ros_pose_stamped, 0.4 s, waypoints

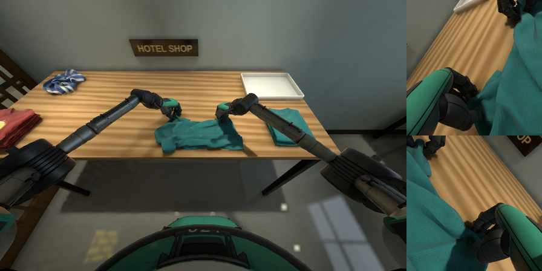R 592 -94 813, 4 2 -100, 90 43 4, 5, tips 16 43 120, 21 61 124, 4 64 124, -13 61 122, -27 63 110. L 616 147 814, 4 -3 -100, -76 65 -5, 15, tips 15 -35 123, 21 -64 125, 4 -65 126, -13 -65 122, -27 -67 109. Base. Head 0 48. Camera 115 0 1324, 60 0 -80, 0 -100 0
right_pose: {position: {x: 0.5918, y: -0.0936, z: 0.8134}, orientation: {x: 0.534, y: 0.845, z: 0.020, w: 0.009}}
right_gripper: {position: 0.0045}
right_thumb: {thumb_x: 0.0162, thumb_y: 0.0430, thumb_z: 0.1204}
right_index: {index_x: 0.0210, index_y: 0.0615, index_z: 0.1243}
right_middle: {middle_x: 0.0038, middle_y: 0.0635, middle_z: 0.1244}
right_ring: {ring_x: -0.0127, ring_y: 0.0612, ring_z: 0.1218}
right_little: {little_x: -0.0273, little_y: 0.0632, little_z: 0.1096}
left_pose: {position: {x: 0.6155, y: 0.1466, z: 0.8144}, orientation: {x: -0.420, y: 0.907, z: -0.022, w: 0.011}}
left_gripper: {position: 0.0147}
left_thumb: {thumb_x: 0.0153, thumb_y: -0.0349, thumb_z: 0.1227}
left_index: {index_x: 0.0211, index_y: -0.0641, index_z: 0.1252}
left_middle: {middle_x: 0.0041, middle_y: -0.0651, middle_z: 0.1256}
left_ring: {ring_x: -0.0128, ring_y: -0.0650, ring_z: 0.1220}
left_little: {little_x: -0.0273, little_y: -0.0671, little_z: 0.1090}
base: {forward: 0.0000, left: 0.0000, turn_left: 0.000}
head: {pan: 0.001, tilt: 0.839}

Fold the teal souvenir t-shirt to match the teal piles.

right_pose: {position: {x: 0.5888, y: -0.0960, z: 0.8081}, orientation: {x: 0.534, y: 0.845, z: 0.016, w: 0.007}}
right_gripper: {position: 0.0000}
right_thumb: {thumb_x: 0.0183, thumb_y: 0.0601, thumb_z: 0.1133}
right_index: {index_x: 0.0199, index_y: 0.0477, index_z: 0.1202}
right_middle: {middle_x: 0.0047, middle_y: 0.0566, middle_z: 0.1222}
right_ring: {ring_x: -0.0127, ring_y: 0.0586, ring_z: 0.1218}
right_little: {little_x: -0.0273, little_y: 0.0600, little_z: 0.1096}
left_pose: {position: {x: 0.6124, y: 0.1491, z: 0.8086}, orientation: {x: -0.419, y: 0.908, z: -0.019, w: 0.008}}
left_gripper: {position: 0.0000}
left_thumb: {thumb_x: 0.0187, thumb_y: -0.0607, thumb_z: 0.1113}
left_index: {index_x: 0.0200, index_y: -0.0478, index_z: 0.1196}
left_middle: {middle_x: 0.0042, middle_y: -0.0555, middle_z: 0.1215}
left_ring: {ring_x: -0.0128, ring_y: -0.0601, ring_z: 0.1220}
left_little: {little_x: -0.0277, little_y: -0.0611, little_z: 0.1090}
base: {forward: -0.0001, left: 0.0000, turn_left: 0.000}
